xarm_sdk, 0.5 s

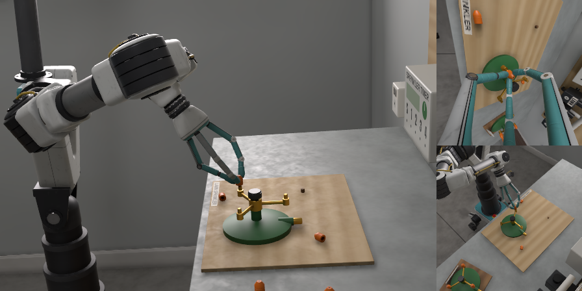R 469 -139 112, 56 -17 -81, 72 -39 58, 11, tips 0 -8 198, 14 7 199, -10 6 199. Base. Camera 451 -1544 718, -1 94 -35, 100 -2 -8
arm.set_servo_cartesian([468.7, -138.8, 112.4, 144.6, -5.6, 65.6])
arm.set_gripper_position(51)
arm.move_thumb(0.0, -8.3, 197.8)
arm.move_index(13.9, 7.1, 199.0)
arm.move_middle(-9.6, 5.7, 199.4)
base.move(0.0, 0.0, 0.0)

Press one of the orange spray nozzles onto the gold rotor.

arm.set_servo_cartesian([469.4, -138.4, 102.5, 144.9, -6.6, 65.5])
arm.set_gripper_position(0)
arm.move_thumb(0.0, 0.7, 194.9)
arm.move_index(-11.1, -1.2, 189.0)
arm.move_middle(14.3, -2.6, 189.4)
base.move(0.0, 0.1, 0.0)
